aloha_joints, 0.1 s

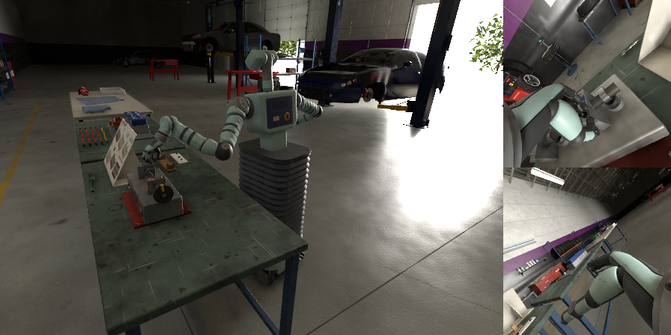R joints -6 73 -23 111 23 35 97, 402 -274 149, 21 98 -6, 98 -20 9, 81, tips 13 -10 103, 18 89 104, 3 90 105. L joints -30 42 65 110 69 -114 84, 120 715 166, 0 0 -100, -4 -100 0, 7, tips 14 -26 90, 15 -55 92, 5 -36 62. Torso joints 228. Base. Camera -1099 1230 666, 66 -64 -38, -69 -72 2
[-0.520, 0.738, 1.140, 1.917, 1.209, -1.989, 1.469, 0.08, 0.014, -0.026, 0.090, 0.015, -0.055, 0.092, 0.005, -0.036, 0.062, -0.110, 1.276, -0.409, 1.943, 0.408, 0.613, 1.702, 1.00, 0.013, -0.010, 0.103, 0.018, 0.089, 0.104, 0.003, 0.090, 0.105, 0.228, 0.000, 0.000, 0.000]

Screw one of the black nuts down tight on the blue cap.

[-0.503, 0.765, 1.137, 1.860, 1.194, -1.959, 1.437, 0.07, 0.014, -0.027, 0.090, 0.015, -0.052, 0.092, 0.005, -0.036, 0.063, -0.112, 1.277, -0.408, 1.945, 0.408, 0.612, 1.701, 1.00, 0.013, -0.010, 0.103, 0.018, 0.089, 0.104, 0.003, 0.090, 0.105, 0.228, 0.000, 0.000, 0.000]
